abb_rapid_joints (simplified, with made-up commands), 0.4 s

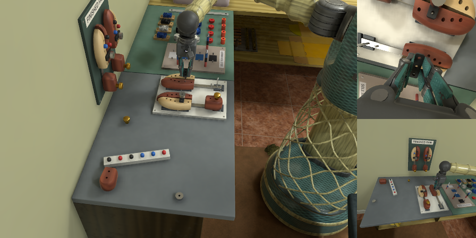R joints 96 101 84 121 -92 -91 -16, 468 -625 101, 0 -1 -100, 58 -81 0, 20. Torso joints 590. Base. Camera 1351 99 953, -53 -46 -71, -66 75 2
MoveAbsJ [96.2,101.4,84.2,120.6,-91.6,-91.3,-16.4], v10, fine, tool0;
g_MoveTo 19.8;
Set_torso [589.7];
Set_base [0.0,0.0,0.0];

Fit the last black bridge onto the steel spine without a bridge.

MoveAbsJ [95.6,101.5,82.8,120.6,-92.5,-89.6,-16.4], v40, fine, tool0;
g_MoveTo 0.0;
